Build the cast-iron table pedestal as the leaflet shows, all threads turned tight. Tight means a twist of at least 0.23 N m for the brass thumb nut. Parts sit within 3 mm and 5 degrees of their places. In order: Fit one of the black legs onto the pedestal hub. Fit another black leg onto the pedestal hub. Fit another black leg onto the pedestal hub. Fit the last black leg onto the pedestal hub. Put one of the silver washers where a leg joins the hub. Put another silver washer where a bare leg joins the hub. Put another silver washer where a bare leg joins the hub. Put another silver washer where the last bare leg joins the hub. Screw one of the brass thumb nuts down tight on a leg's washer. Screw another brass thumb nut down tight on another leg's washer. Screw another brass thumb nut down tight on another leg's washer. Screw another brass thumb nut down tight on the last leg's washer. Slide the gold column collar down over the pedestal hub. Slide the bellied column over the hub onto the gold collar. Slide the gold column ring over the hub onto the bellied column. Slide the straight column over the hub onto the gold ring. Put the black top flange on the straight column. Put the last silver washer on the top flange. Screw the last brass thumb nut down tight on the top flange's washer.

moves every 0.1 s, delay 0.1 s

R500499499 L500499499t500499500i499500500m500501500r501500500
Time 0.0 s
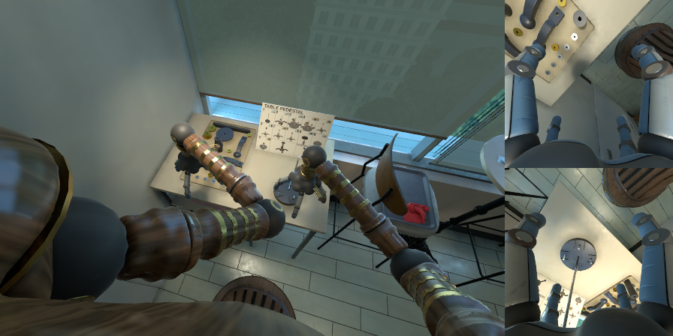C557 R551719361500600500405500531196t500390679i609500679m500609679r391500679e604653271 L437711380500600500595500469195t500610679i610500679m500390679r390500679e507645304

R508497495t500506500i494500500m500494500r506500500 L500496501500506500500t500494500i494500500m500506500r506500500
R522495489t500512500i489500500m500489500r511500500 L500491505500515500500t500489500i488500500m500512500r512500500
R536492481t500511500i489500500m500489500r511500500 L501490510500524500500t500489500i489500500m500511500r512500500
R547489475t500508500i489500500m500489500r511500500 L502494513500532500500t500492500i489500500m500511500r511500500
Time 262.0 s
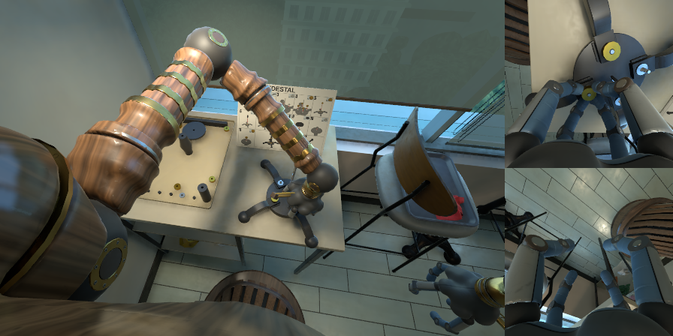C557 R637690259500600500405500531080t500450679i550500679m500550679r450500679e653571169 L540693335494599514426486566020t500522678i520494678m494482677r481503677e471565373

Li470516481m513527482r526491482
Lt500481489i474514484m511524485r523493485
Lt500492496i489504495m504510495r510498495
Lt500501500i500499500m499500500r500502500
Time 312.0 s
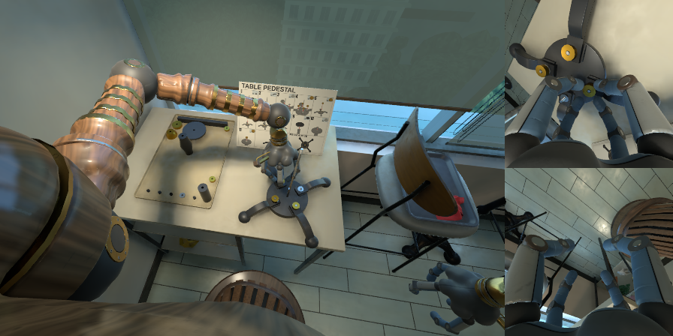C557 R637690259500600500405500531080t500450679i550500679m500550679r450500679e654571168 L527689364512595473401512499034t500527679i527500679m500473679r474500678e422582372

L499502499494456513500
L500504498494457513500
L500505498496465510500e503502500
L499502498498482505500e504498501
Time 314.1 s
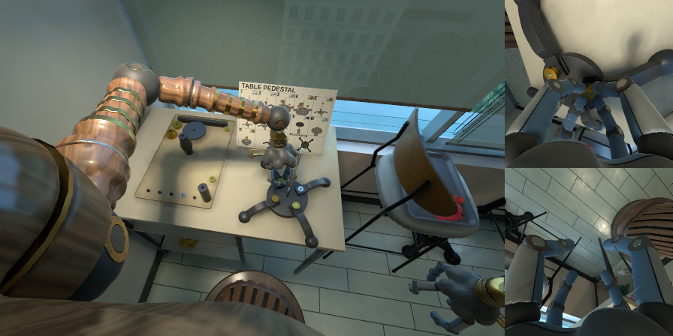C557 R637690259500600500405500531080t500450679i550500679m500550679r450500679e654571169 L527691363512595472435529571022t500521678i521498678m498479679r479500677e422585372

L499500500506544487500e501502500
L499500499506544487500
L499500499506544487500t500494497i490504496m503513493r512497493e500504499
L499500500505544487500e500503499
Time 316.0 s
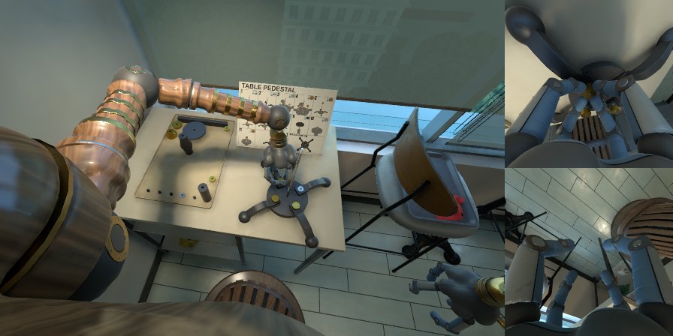C557 R637690259500600500405500531080t500450679i550500679m500550679r450500679e654571169 L527691364512595472588503548026t500524679i521499676m497479677r482498675e422586371

Lr494501502
L499500499500495501500i501500501
L499496499498480505500r495501502
L499493500496467509500i501500500m500499500r499500501
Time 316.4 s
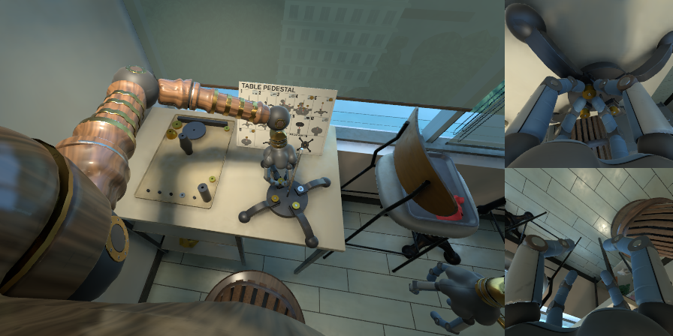C557 R637690259500600500405500531080t500450679i550500679m500550679r450500679e654571168 L527691363512595473584505554030t500526679i524499677m498476677r476499676e422587371

L499495500495463510500t500501500i502500501m501498501r499501502e502497501
L499499499495463511500i503501501m502497501r498501501e503498501
L499502499495463511500r498501501e504499501
L499503498497465510500i502500501m501498501
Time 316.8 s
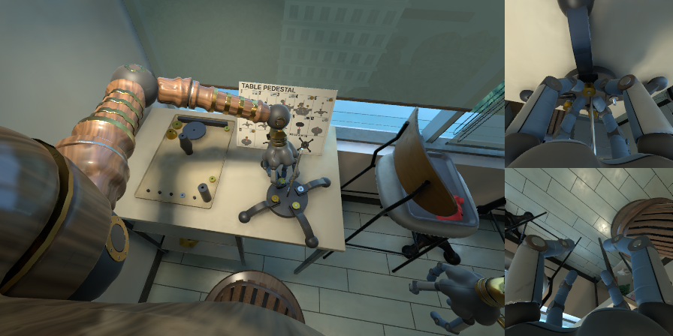C557 R637690259500600500405500531080t500450679i550500679m500550679r450500679e654571169 L527690364512595473540520589033t500527679i526500678m499474678r474500678e421586371

L500502497503473509500r499500501
L500500497508481509500
L500500497511486508500e519481507
L499501497510491506500
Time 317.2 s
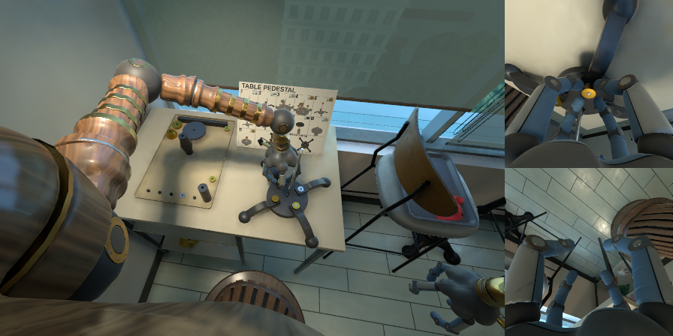C557 R637690259500600500405500531080t500450679i550500679m500550679r450500679e654571168 L528691363508598483501517599035t500527679i527500679m500473679r473500679e425583372

L499500498506496503500
hold
hold
L499499500
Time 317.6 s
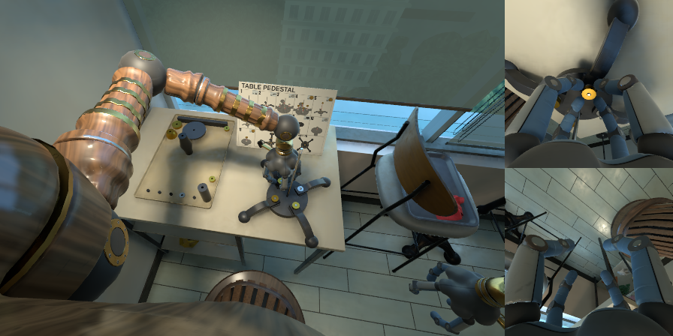C557 R637690259500600500405500531080t500450679i550500679m500550679r450500679e654571169 L527691363505599491495509599035t500527679i527500679m500473679r473500679e429579374

Lt500497500i496500500m500504500r504500500
L500501499t500496500i495500500m500505500r505500500
L499502499t500496500i495500500m500505500r505500500
Lt500496500i495500500m500505500r506500500
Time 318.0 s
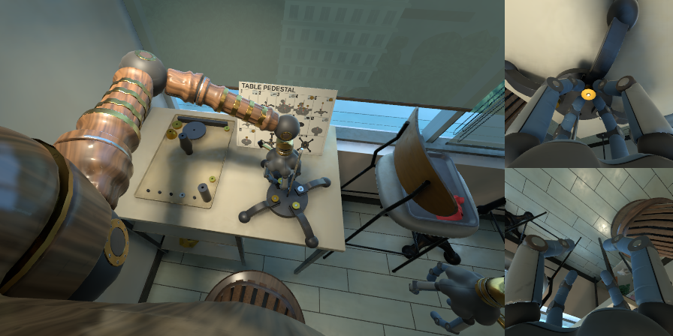C557 R637690259500600500405500531080t500450679i550500679m500550679r450500679e654571169 L528692363505599491495510599028t500524679i524500679m500476679r476500679e429579374

L499500499500506500500t500496500i500501500m500501500r506500500
L499500499501523498500t500499500i497500499m500503499r503500499
L498500499502537496500t500492495i485500492m500515492r515500491e504495501
L498500499501528497500t500484490i473500484m501526484r525499484
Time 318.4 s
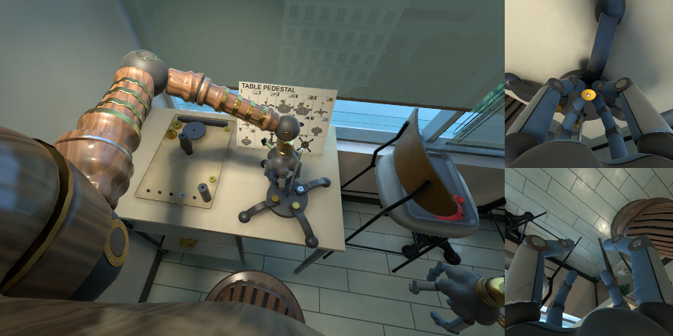C557 R637690259500600500405500531080t500450679i550500679m500550679r450500679e654571169 L528692363504599491518509598024t500522679i522500679m499478679r479501680e430579374

Lt500480488i469501480m501531480r531498479
hold
L499498500500500500500m502529481
Li471501481
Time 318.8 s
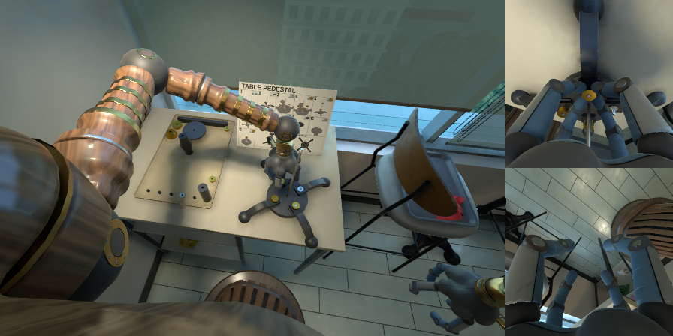C557 R637690259500600500405500531080t500450679i550500679m500550679r450500679e654571168 L528692363504599490535508593020t500520678i520499678m499480678r480501679e430578374

hold
L499498500500502499500
L499498500501518498500
L499498499502536496500e506491502
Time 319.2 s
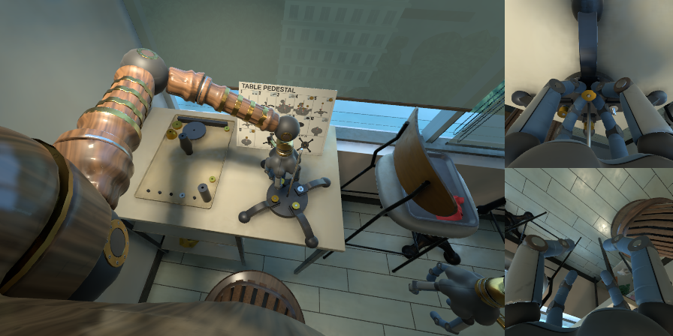C557 R637690259500600500405500531080t500450679i550500679m500550679r450500679e654571168 L528692363504599490539507592020t500520677i520499678m499480678r480501679e430578374

L499498500502532497500
L499498500501515498500i471502481m503529481r531497479
L499498500500503499500
hold
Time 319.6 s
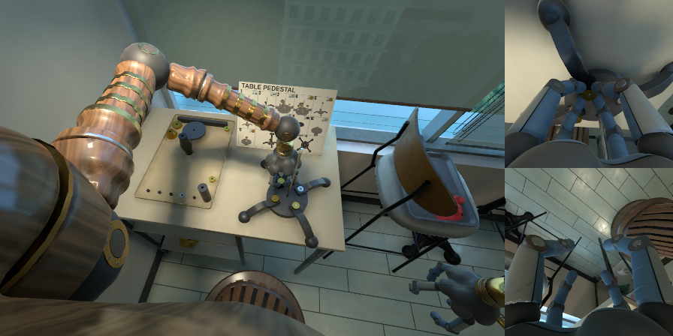C557 R637690259500600500405500531080t500450679i550500679m500550679r450500679e654571168 L527692363504599491570504572020t500520678i520499678m499480678r480501679e432575375

Lt500482489i472502482m503528482r529496480
Lt500491495i486501493m502514493r515498492
Lt500501500i499500500m500501500r500501500
Li501500500m500499500r499500500
Lt500501500i501500500m500499500r499500500
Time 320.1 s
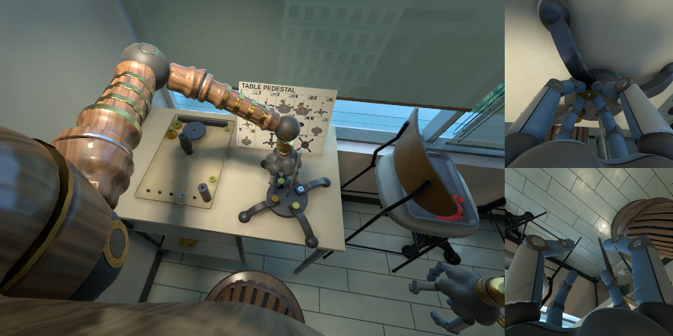C557 R637690259500600500405500531080t500450679i550500679m500550679r450500679e654571169 L528692363504599491569504572023t500522678i521499679m499478679r478501679e432575375

Lt500502499i502500499m500499499r499500499
Lt500503499i503500499m500498499r498500499
Lt500502500r498500499
L498499499m500498499
L498498499499488501500m500499500
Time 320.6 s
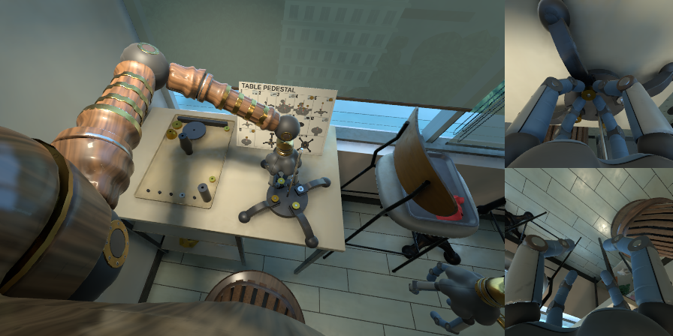C557 R637690259500600500405500531080t500450679i550500679m500550679r450500679e654571169 L528692363504599491569504572029t500524677i524499678m499476678r476501679e431575375

L499497499499469503500t500501501i501501501m501499501r498500501
L499498499498457504500t500502501i502501501m501499501e498507499
L498499499498454504500m501499501r498499501
L498499499498457504500r499499500
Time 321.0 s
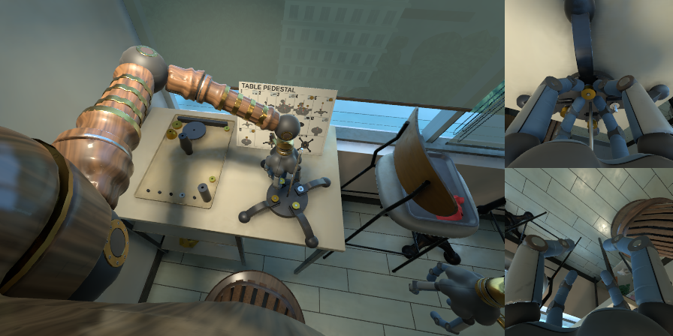C557 R637690259500600500405500531080t500450679i550500679m500550679r450500679e654571168 L528691363504599490535507593032t500525678i526500678m499474679r474501679e430576374

L499499499499474503500
L499500499500491501500
L499500499
hold
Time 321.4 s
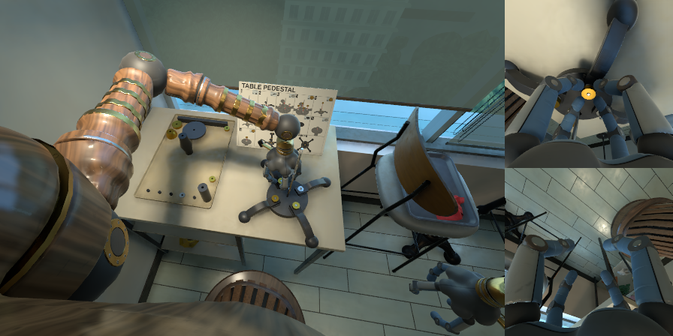C557 R637690259500600500405500531080t500450679i550500679m500550679r450500679e654571168 L528691363504599491494510599033t500526679i526500679m500474679r473500679e429579374

hold
hold
L499501499t500495500i496500500m500506500r505500500e505497501
L500502499e506498501
Lt500495500i495500500m500506500r506500500e503502500
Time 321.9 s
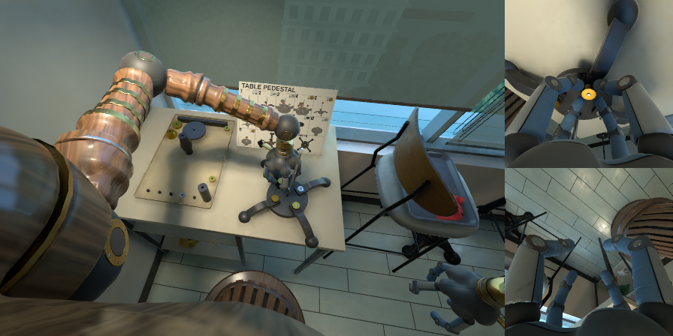C557 R637690259500600500405500531080t500450679i550500679m500550679r450500679e654571168 L528691363504599491494510599031t500525679i526500679m500475679r474500679e429579374

L499500499500503500500i495500500m500506499r506500499
L498499499501520498500t500501500i500500499m500501499r506500500
L499500499502537496500t500495498i494500497m501508496r506500497e503495501
L499500499501531497500t500486493i482500490m501520489r518499489
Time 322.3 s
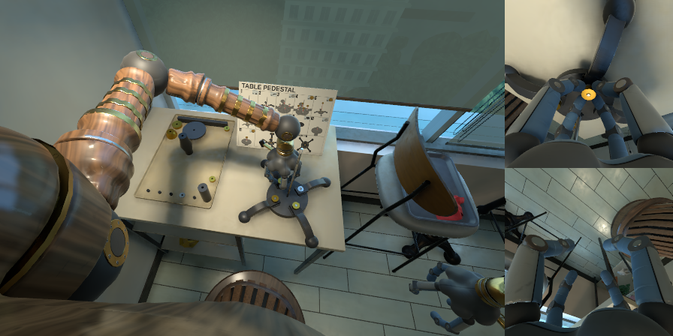C557 R637690259500600500405500531080t500450679i550500679m500550679r450500679e654571169 L528692363504599491508509599024t500522679i523500679m499478680r479501680e430579374

L498499500500513499500t500479488i471501483m501530482r528499481
Lt500479487i470501481m501532480r530499480
Lt500482489i474502484m502528483r526498483
Li475502485
L499499499501514498500t500482489i474502484m502528482r527498482
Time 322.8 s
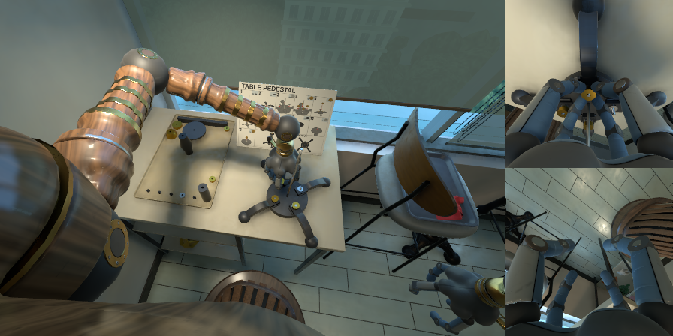C557 R637690259500600500405500531080t500450679i550500679m500550679r450500679e654571168 L528692363504599490535508593020t500520678i521499678m499480679r481501679e430578374

L499499499502533496500t500479488i471502482m502531480r530498480e506492502
L499498499502535496500t500479487i471502481m502532479
L499498500501519498500
Lm503531480
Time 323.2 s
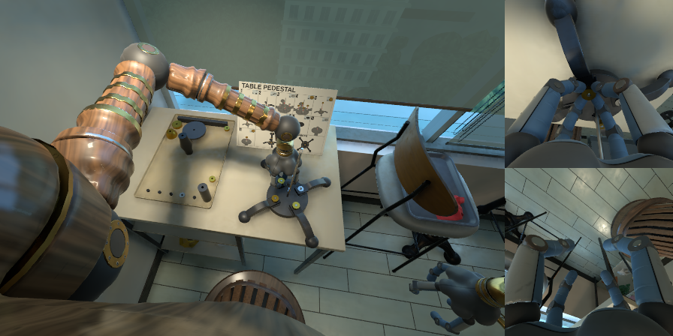C557 R637690259500600500405500531080t500450679i550500679m500550679r450500679e654570168 L528692363504599491566504575020t500520678i521499678m499480679r481501679e432575375

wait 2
Lt500488494i483502491m502518490r518498490
Lt500499499i498500499m500502499r502500499
Lt500501500i501500500m500499500r499500500
Lt500501500i501500500m500499500r499500500
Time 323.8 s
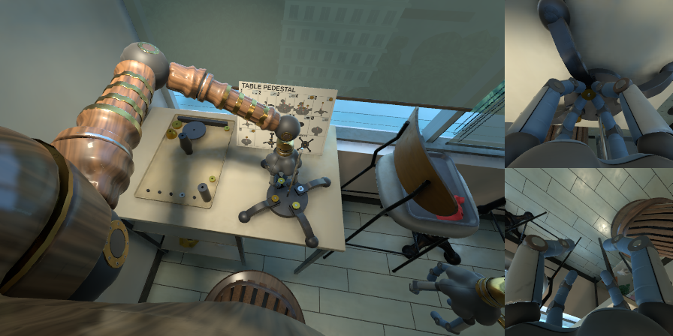C557 R637690259500600500405500531080t500450679i550500679m500550679r450500679e654570168 L528692363504599491569504572022t500521679i521499678m498479679r480501679e432574375

Lt500502499i501500499m500499499r499500499
Lt500502499i502500499m500499499r498500499
Lt500503500i503500499m500498499r498500499
Lt500501500
